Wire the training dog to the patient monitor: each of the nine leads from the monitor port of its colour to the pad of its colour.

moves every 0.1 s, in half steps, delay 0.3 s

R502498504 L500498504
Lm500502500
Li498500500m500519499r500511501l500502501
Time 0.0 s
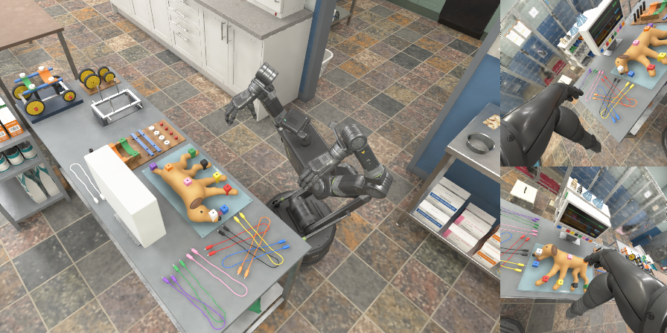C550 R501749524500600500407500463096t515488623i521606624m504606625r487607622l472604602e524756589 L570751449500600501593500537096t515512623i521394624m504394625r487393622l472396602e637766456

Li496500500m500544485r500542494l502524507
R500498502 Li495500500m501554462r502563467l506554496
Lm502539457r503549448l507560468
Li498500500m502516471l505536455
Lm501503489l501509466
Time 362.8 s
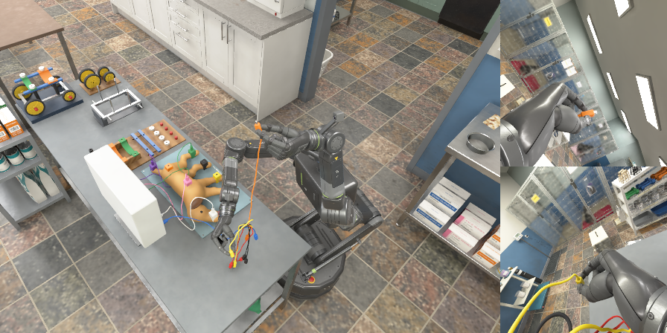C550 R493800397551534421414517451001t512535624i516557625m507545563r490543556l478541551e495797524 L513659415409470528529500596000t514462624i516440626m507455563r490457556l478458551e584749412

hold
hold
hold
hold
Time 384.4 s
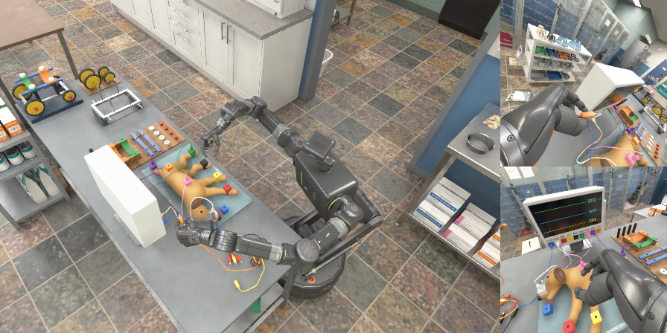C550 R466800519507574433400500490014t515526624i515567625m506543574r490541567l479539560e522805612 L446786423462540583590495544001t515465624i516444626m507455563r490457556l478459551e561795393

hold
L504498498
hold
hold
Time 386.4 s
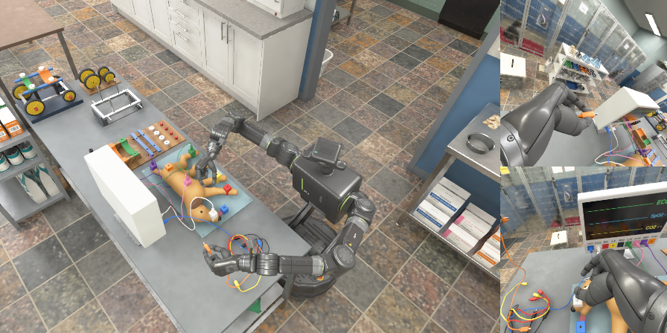C550 R467800476526574438408500461014t515526624i515567625m506543574r490541567l479539560e492805582 L474780388440534573576495565001t515465624i516444626m507455563r490457556l478459551e593794386

L504498500
hold
hold
hold
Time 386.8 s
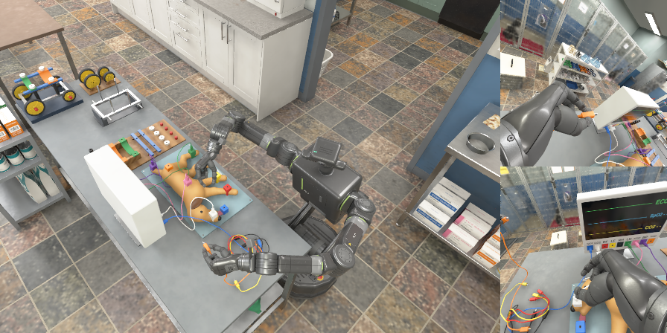C550 R467800476526574438408500461014t515526624i515567625m506543574r490541567l479539560e493805582 L474780389440534573576495565001t515465624i516444626m507455563r490457556l478459551e593794386

Lt505475490i505524489
hold
hold
hold
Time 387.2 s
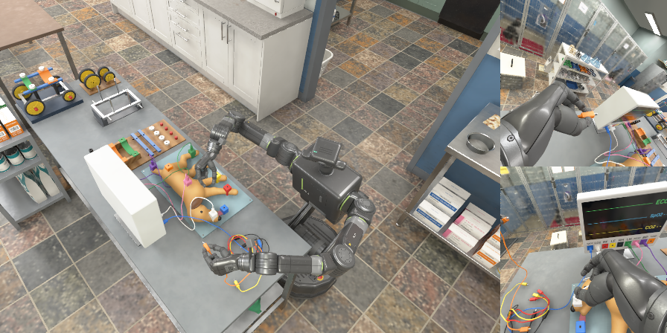C550 R467800476526574438408500461014t515526624i515567625m506543574r490541567l479539560e493805582 L474780389440534573576495565001t515465624i516444626m507455563r490457556l478459551e593794386

L494486534504504504500
L483474571509510509500
L476468596511512511500
L476470594511512511500
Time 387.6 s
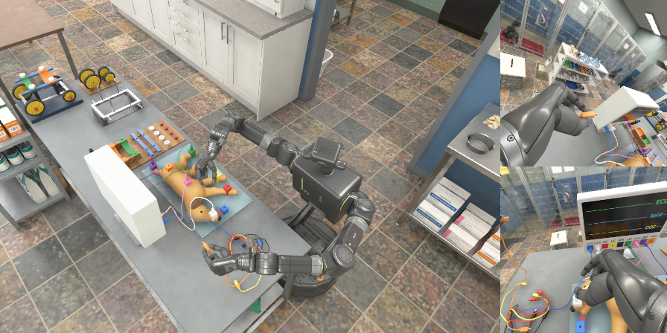C550 R467800476526574438408500461014t515526624i515567625m506543574r490541567l479539560e493805582 L474780389440534573576495565001t516465624i516444626m507455563r490457556l478459551e593794386

L476470592511512511500
L476470592511512511500e468498526
L476470594511512511500e464496530
L478470594511512511500e462498533
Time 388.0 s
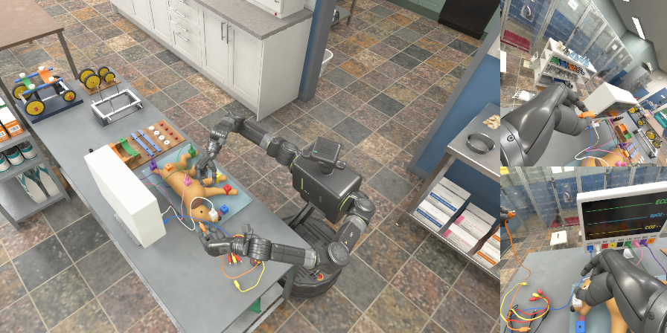C550 R467800477526574438408500461014t515526624i515567625m506543574r490541567l479539560e493805582 L468774407444524579581496558001t516465624i516444626m507455563r490457556l478459551e589794389

L478470592513512511500e458504537
L479474586511512511500e460506537
L488480555507508508500
hold
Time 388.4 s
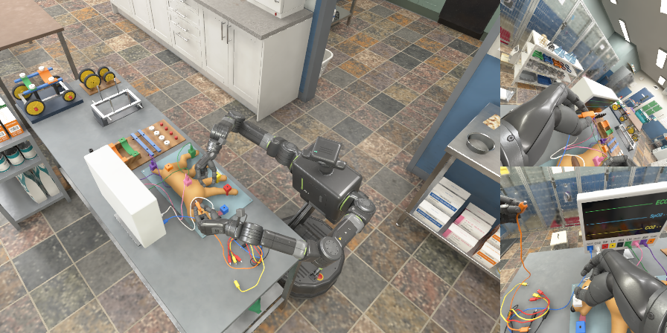C550 R467800476526574438408500461014t515526624i515567625m506543574r490541567l479539560e493805582 L464769424449515585586498552001t516465624i516444626m507455563r490457556l478459551e582793394

L504494500
hold
hold
hold
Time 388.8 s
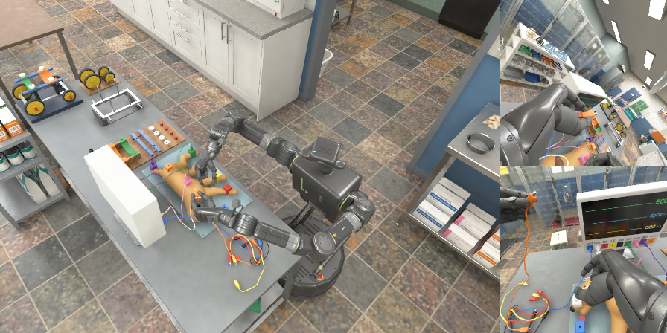C550 R467800476526574438408501461014t515526624i515567625m506543574r490541567l479539560e492805582 L460765436453509588588500547001t516465624i516444626m507455563r490457556l478459551e577794399

hold
hold
hold
hold
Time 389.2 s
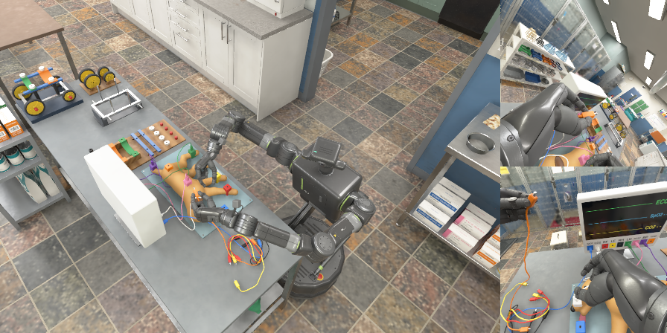C550 R467800476526574438408500461014t515526624i515567625m506543574r490541567l479539560e492805582 L460766436453508588588500547001t516465624i516444626m507455563r490457556l478459551e577794399

hold
R535504486506498504500 L508490499500496500500
R568510472510494507500 L512482499500492500500
R592512460513492511500 L514476499500490500500
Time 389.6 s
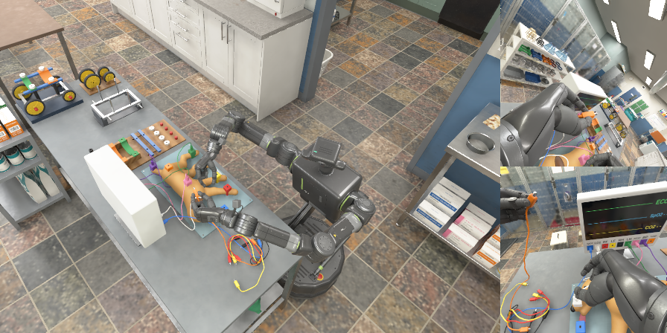C550 R467800476526574438408500461014t515526624i515567625m506543574r490541567l479539560e492805582 L460766436453508588588500547001t516465624i516444626m507455563r490457556l478459551e577794399

R590514460515494511500 L514478499500490500500
R583516459515494509500 L512478501500490500500
R578516459513492509500 L512480501500490500500
R574514459513492509500e481466447 L512480499500490500500
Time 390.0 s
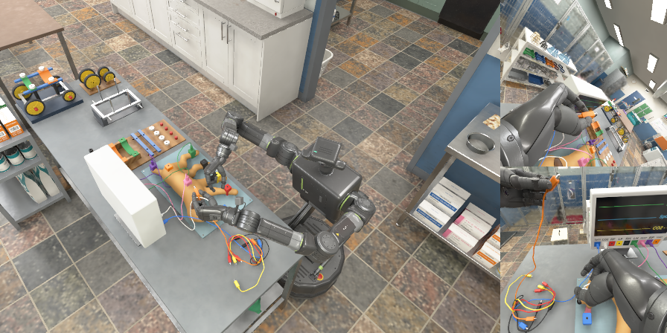C550 R479802471524579444409498458014t515526624i515567625m506543574r490541567l479539560e491803579 L462763435449508586586499551001t516465624i516444626m507455563r490457556l478459551e579791398

R574514459513492509500e482462441 L514480501500490500500
R571516457515494509500e482460433 L514476501500490502500
R565518458513494509500e485464429 L514480499500490500500
R561516456513494509500 L512478499500490500500
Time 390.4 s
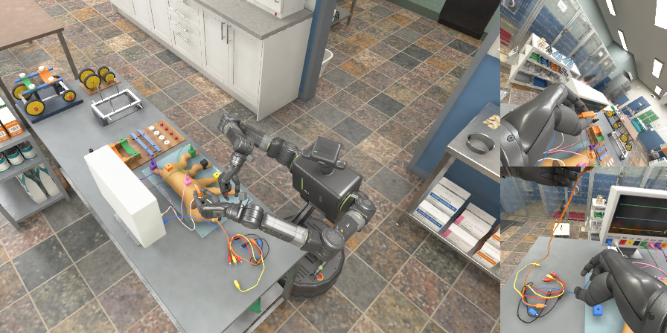C550 R494806463521586453411497454014t515526624i515567625m506543574r490541567l479539560e486798569 L463759435443509582582499557001t516465624i516444626m507455563r490457556l478459551e583784397

R561516458513492509500 L512478501500490500500
R557516458513492509500 L514478501500490500500
R555516458513494509500 L514478501500490500500
R551518457513494509500 L514478501500490500500
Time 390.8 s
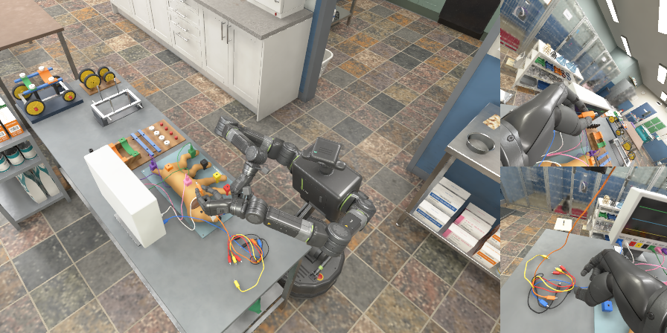C550 R505810456518590461413496450014t515526624i515567625m506543574r490541567l479539560e483789555 L465756435438508578578499562001t516465624i516444626m507455563r490457556l478459551e587776398

R551520457513494509500 L512478501500488500500
R561526444517492511500e518464401 L516472501500486500500
R570534431519490515500 L518468501500484500500
R567540418521488517500 L516474501500488500500
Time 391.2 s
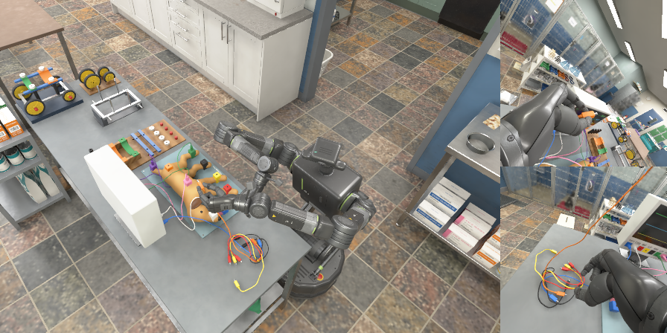C550 R517814447513595471417495445014t515526624i515567625m506543574r490541567l479539560e483783538 L467751435432508573573499568001t516465624i516444626m507455563r490457556l478459551e592768401

R556542412521488517500
R535536420519490513500
R518528435515492511500
R510522443511494509500
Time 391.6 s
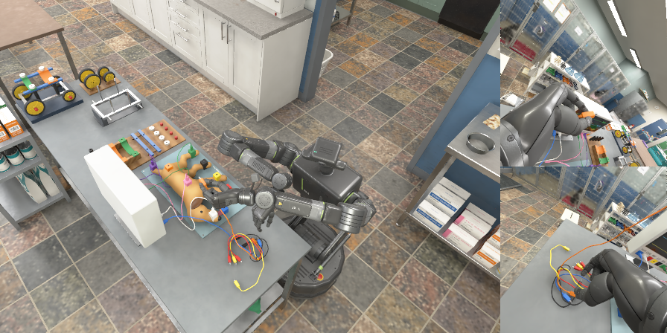C550 R529822433505599485421495439014t515526624i515567625m506543574r490541567l479539560e489776515 L469746435426508567567499574001t516465624i516444626m507455563r490457556l478459551e597756409

R508522443511494509500
R503532424513492509500
R494540408517492513500
R482544407517492513500
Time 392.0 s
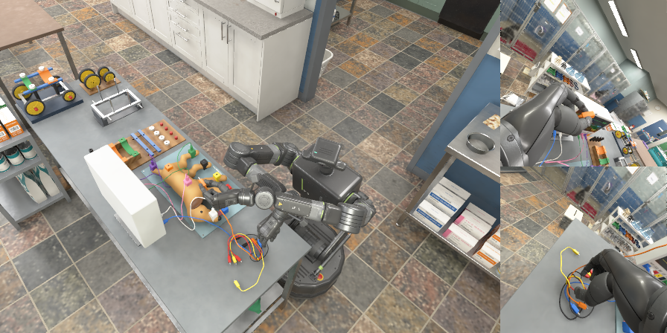C550 R533828420498600496425496434014t515526624i515567625m506543574r490541567l479539560e497776497 L468747435426508567567499574001t516465624i516444626m507455563r490457556l478459551e597756409

R471542422513492511500
R460538442509494509500e514548461 Lt503475490
R451532459507494508500e496564472
R442532472506496506500e487566483
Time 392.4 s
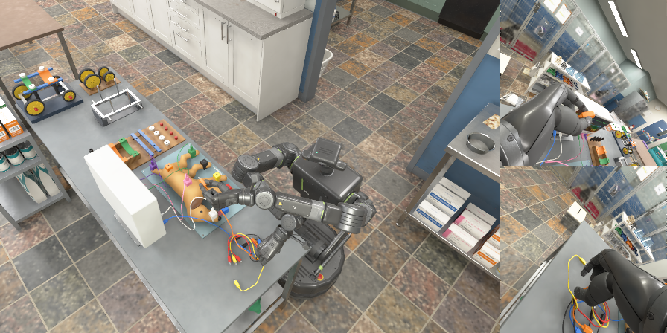C550 R530836403490599508429498430014t515526624i515567625m506543574r490541567l479539560e506781483 L469747434426508567567499574001t516465624i516444626m507455563r490457556l478459551e597756409

R435532480506496506500
R429530491506496506500
R422526499
R408524510502498504500
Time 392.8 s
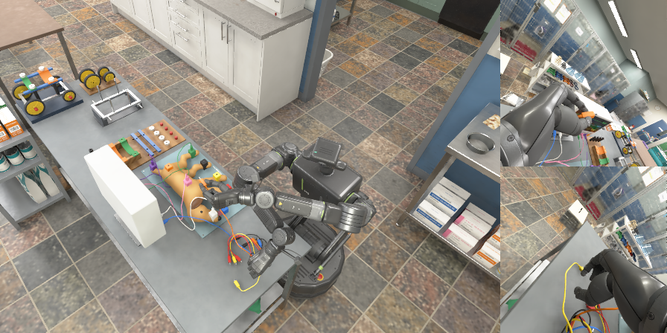C550 R520844394485598513432499427014t515526624i515567625m506543574r490541567l479539560e507791477 L469747434426508567567499574001t515465624i516444626m507455563r490457556l478459551e597756410

R405522518
R437514516
R474504508500500500500
L504498502
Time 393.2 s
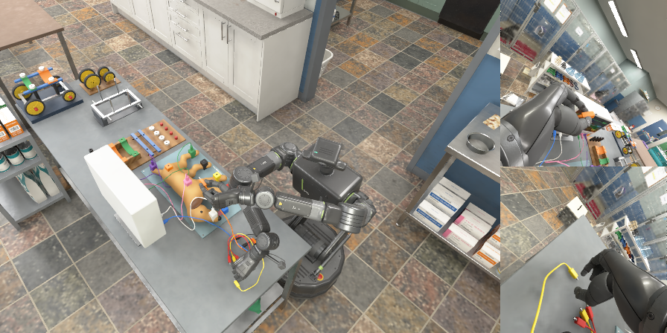C550 R503849394482597516433500426014t515526624i515567625m506543574r490541567l479539560e502796479 L469747434426508567567499574001t515465624i516444626m507455563r490457556l478459551e597756410

hold
hold
hold
hold
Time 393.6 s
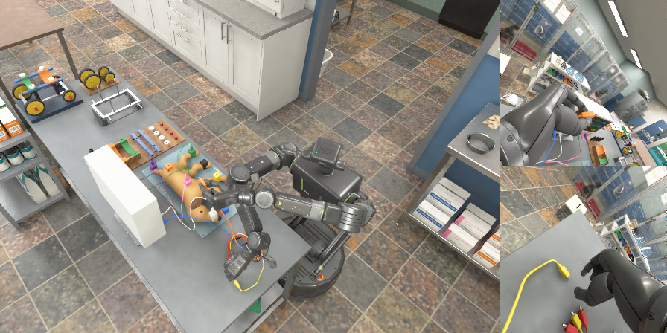C550 R497851396482597516433500426014t515526624i515567625m506543574r490541567l479539560e499797482 L469747435426508567567499574001t515465624i516444626m507455563r490457556l478459551e597756410

R500496504 L500500504
hold
hold
hold
R513516479
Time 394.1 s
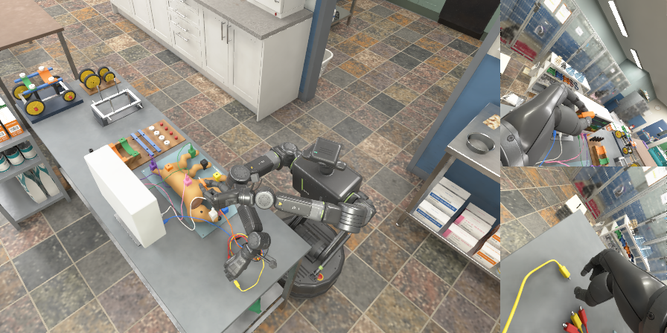C550 R497851396482597516433500426014t515526624i515567625m506543574r490541567l479539560e499797482 L468747435426508567567499574001t515465624i516444626m507455563r490457556l478459551e597756410

R523532460
R524538466
R511530483 L504498502
R502520498
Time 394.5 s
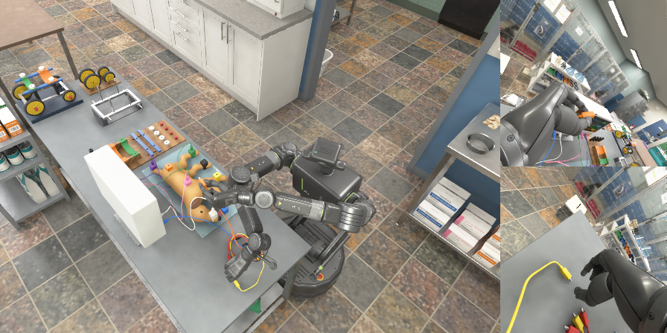C550 R498853393482597516433500426014t515526624i515567625m506543574r490541567l479539560e500798481 L468747435426508567567499574001t515465624i516444626m507455563r490457556l478459551e597756410

R502512502
R502504502
hold
hold
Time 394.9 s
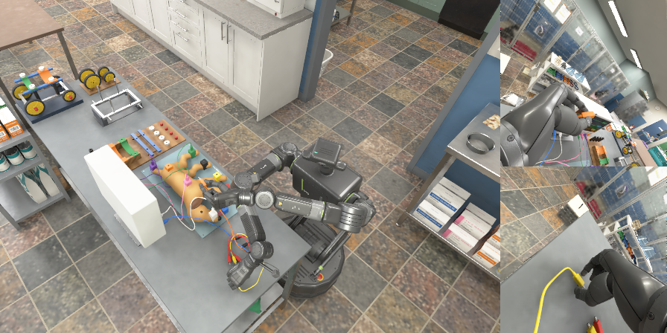C550 R500859390482597517433500426014t515526624i515567625m506543574r490541567l479539560e504802477 L469747435426508567567499574001t515465624i516444626m507455563r490457556l478459551e597755410

Rt500504500i500495500
hold
Ri500495500
Rt500503501i501494500
Ri501494500
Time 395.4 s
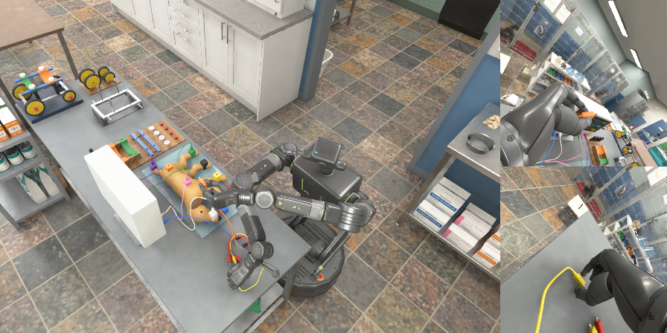C550 R500859390482597516433500426011t515528624i515566626m506543574r490541567l479539560e504802477 L469747435426508567567499574001t515465624i516444626m507455563r490457556l478459551e597755410

Rt500504500i501493499
Rt500506500i501493500
Rt500506500i501494500
Rt501507497i501493497m500500499r500500499l500500499
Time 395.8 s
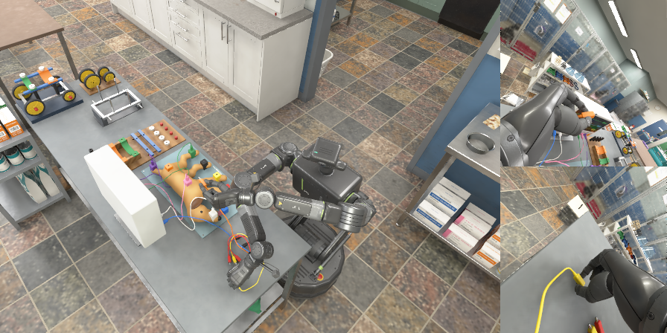C550 R500859390482597516433500426006t515531625i515562626m506543574r490541567l479539560e504802476 L469747435426508567567499574001t515465624i516444626m507455563r490457556l478459551e597755410

Rt502515494i503486493m500500497r500500497l500500498
Rt502521492i503480491l501500497
Rt502520493i503481492m500500497r500500497
Rm500500497r500500497l501500497
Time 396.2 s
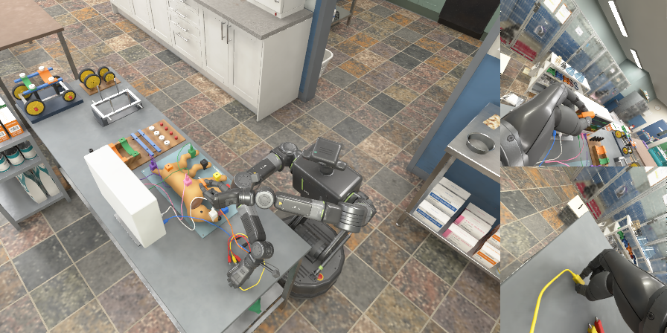C550 R501859390482597516433500426002t515534625i516558626m506543574r490541566l479539559e504802476 L469747435426508567567499574001t515465624i516444626m507455563r490457556l478459551e597755410

Rt503519493m500500497r500500497
Rm500500497r500500497l500500498
Rm500500497r500500497l500500498
hold
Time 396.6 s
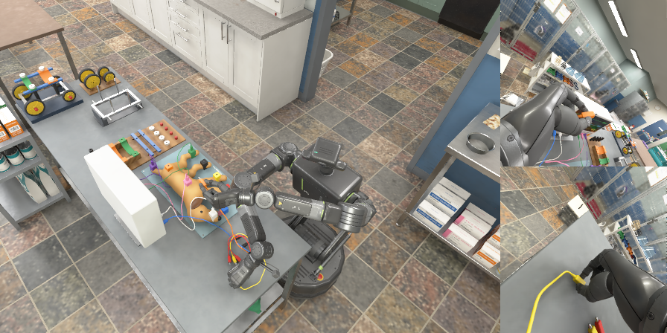C550 R501859390482597516433500426001t514535624i516557625m506543569r490540562l480539556e504802476 L469747435426508567567499574001t515465624i516444626m507455563r490457556l478459551e597755410

Rt504519493m500500497r499501497l500501498
hold
hold
Rm500501498r500501499l500501499
R502488502
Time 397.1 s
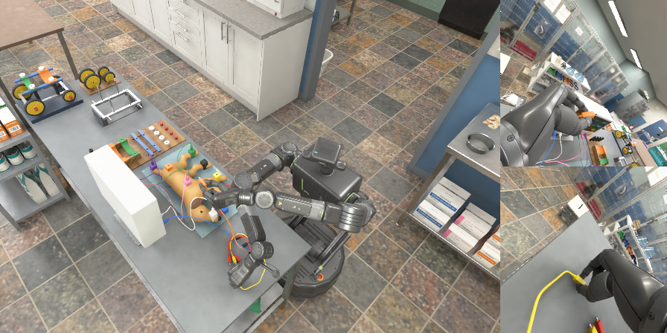C550 R501859390482597516433500426001t514535624i516557625m507544566r490541558l479539553e504802477 L469747435426508567567499574001t515465624i516444626m507455563r490457556l478459551e597755410

R506468502
R522442497t503516495i503484494r500501499l500501499
R548426493t503510497i502490497e521484485
R574418493t502508497i501492497r500501499e529484480
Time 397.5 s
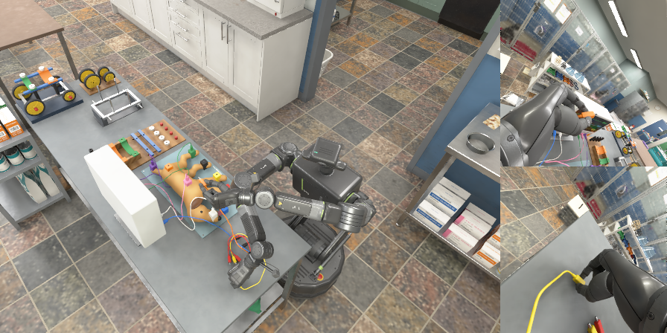C550 R501858390482597516433500426001t515535624i516557625m507545563r490542557l478541551e504802477 L468747435426508567567499574001t515465624i516444626m507455563r490457556l478459551e597755410

R590424500t502509497i501490496
R595432518t502509498i501491497
R593448542i501492498
R586460565t502511497e501460514
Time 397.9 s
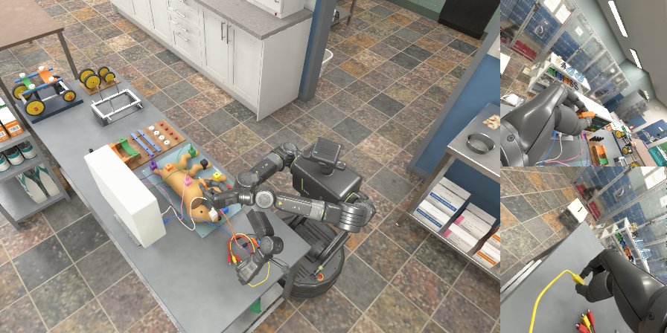C550 R511844389482597516433500426002t515534624i516557625m507545563r490543556l478542550e507798474 L469747435426508567567499574001t515465624i516444626m507455563r490457556l478459551e597755410

R585468575t502512496i502489496e499462516
R573472577500500498500t502514495i503486494e497458520
R549474573t502515495i503484494e490462525
R527478570498500496500t502517494i502483493e480462537
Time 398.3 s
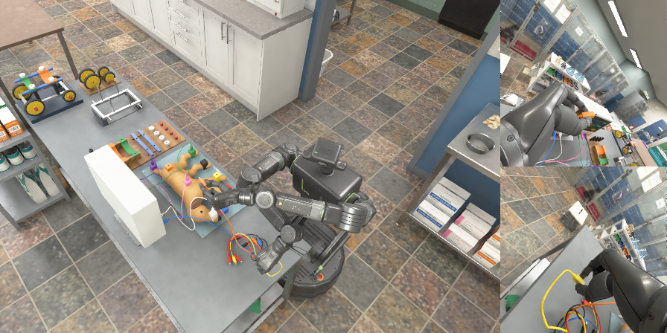C550 R529834397481597516433499425002t515534624i516558626m507545563r490543556l478542550e511790474 L469747435426508567567499574001t515465624i516444626m507455563r490457556l478459551e597756410

R518480567t502519493i502481492e484458539
R510478567498500496500t503519493e481464541
R498478568498500496500e471478546
R488480569498500494500e461488553
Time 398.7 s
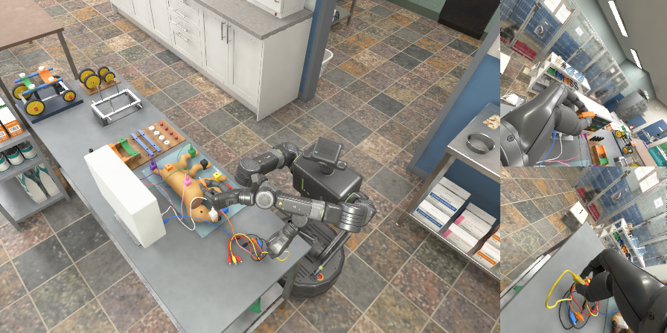C550 R538830411483597514434499425001t515534624i516557625m507545563r490543556l478542550e509782479 L469747435426508567567499574001t515465624i516444626m507455563r490457556l478459551e597755410

R482482569496500494500t502516495i503484494e466474564
R469478574496500494500t502510497i502490497e463470581
R447474584493502492500t502512496i502488496e447486604
R430478589491502491500t502514495i502486494e434512621
